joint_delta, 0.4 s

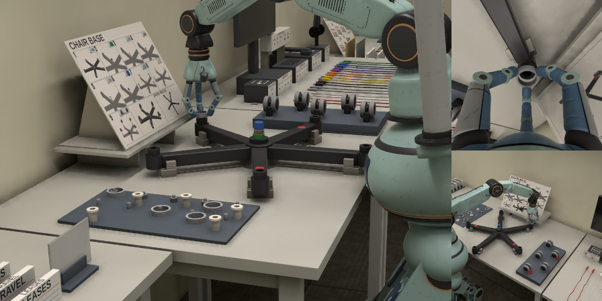R joints 24 60 51 3 64 -25, 600 -272 90, -2 0 -100, 100 1 -2, 36, tips 0 -25 146, 23 14 146, -24 13 146. Torso joints 285. Base. Camera -206 1663 582, 34 -90 -28, -94 -35 -2

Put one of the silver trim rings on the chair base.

R499503508500489501485t500507498i492496497m508495497
